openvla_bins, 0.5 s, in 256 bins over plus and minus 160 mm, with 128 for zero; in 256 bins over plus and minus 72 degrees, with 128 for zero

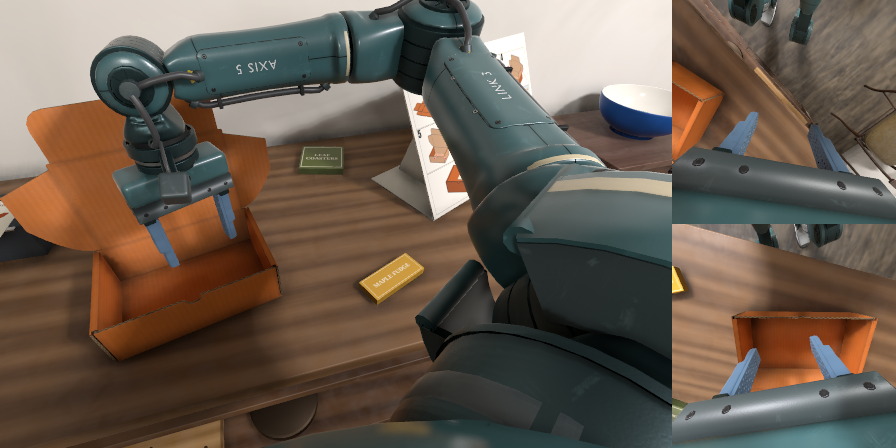R -181 24 439, 3 77 64, -76 43 -49, 70. L -385 167 278, 6 76 65, -64 53 -56, 70. Base. Head -45 42. Camera 448, 0 -74 -67

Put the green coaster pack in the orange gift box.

194 71 187 140 142 151 255 128 128 128 128 128 128 162 128 128 128 128 128
